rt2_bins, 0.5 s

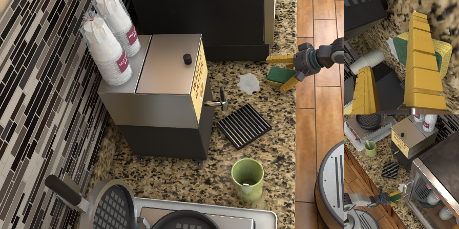R 487 -78 41, 78 -14 -60, -59 11 -80, 101. Camera 478 854 1131, 27 -54 -80, -96 -18 -20

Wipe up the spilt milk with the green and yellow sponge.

0 128 127 128 127 128 128 105
